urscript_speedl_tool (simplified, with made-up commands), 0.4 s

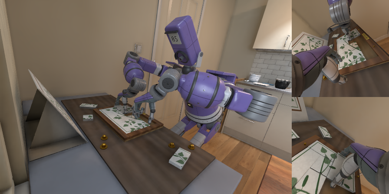R -118 344 816, -8 99 7, -65 -11 75, 96, tips 15 -8 124, 23 103 125, 6 102 125, -10 43 56. L 20 273 559, 0 100 0, 81 0 -59, 53, tips 15 -13 125, 24 -81 125, 6 -81 125, -10 -40 66. Base. Camera 383, 3 30 95, 99 -11 0

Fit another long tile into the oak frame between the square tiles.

right: speedl(in_tool([0.000, 0.002, 0.000, 0.02, 0.01, -0.02]), a=5)
right: rq_move(3)
right: set_thumb([-0.001, -0.033, -0.007])
right: set_index([-0.001, 0.011, -0.003])
right: set_middle([0.000, 0.018, -0.002])
right: set_ring([0.000, 0.000, 0.000])
left: speedl(in_tool([0.000, 0.000, 0.000, 0.00, 0.00, 0.00]), a=5)
left: rq_move(114)
left: set_thumb([0.000, 0.000, 0.000])
left: set_index([0.000, 0.000, 0.000])
left: set_middle([0.000, 0.000, 0.000])
left: set_ring([0.000, 0.000, 0.000])
set_base([0.000, 0.000, 0.000])
